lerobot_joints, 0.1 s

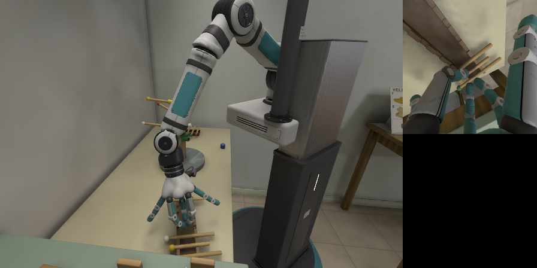R joints -90 51 99 39 35 -97, -28 538 88, -36 1 -93, -83 45 33, 18, tips 0 -17 147, 111 -36 131, 9 13 147, -10 14 147, -112 -36 130. Torso joints 700. Base. Camera -415 747 576, 75 -52 -41, -57 -82 0
{"j1.pos": -89.6, "j2.pos": 51.3, "j3.pos": 99.3, "j4.pos": 39.1, "j5.pos": 35.0, "j6.pos": -96.8, "grip.pos": 11, "thumb_x.pos": 0.0, "thumb_y.pos": -17.1, "thumb_z.pos": 146.9, "index_x.pos": 111.4, "index_y.pos": -36.2, "index_z.pos": 130.5, "middle_x.pos": 9.5, "middle_y.pos": 13.3, "middle_z.pos": 146.8, "ring_x.pos": -9.9, "ring_y.pos": 13.8, "ring_z.pos": 146.7, "little_x.pos": -111.6, "little_y.pos": -36.1, "little_z.pos": 130.4, "t1.pos": 700.1, "forward.pos": 0.0, "left.pos": 0.0, "turn_left.pos": 0.0}

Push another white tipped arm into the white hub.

{"j1.pos": -90.3, "j2.pos": 52.6, "j3.pos": 97.9, "j4.pos": 38.8, "j5.pos": 35.1, "j6.pos": -96.5, "grip.pos": 11, "thumb_x.pos": 0.0, "thumb_y.pos": -17.2, "thumb_z.pos": 146.9, "index_x.pos": 113.2, "index_y.pos": -36.7, "index_z.pos": 128.8, "middle_x.pos": 9.7, "middle_y.pos": 13.5, "middle_z.pos": 147.0, "ring_x.pos": -9.6, "ring_y.pos": 13.3, "ring_z.pos": 147.0, "little_x.pos": -113.3, "little_y.pos": -36.5, "little_z.pos": 129.3, "t1.pos": 700.2, "forward.pos": 0.0, "left.pos": 0.0, "turn_left.pos": 0.0}
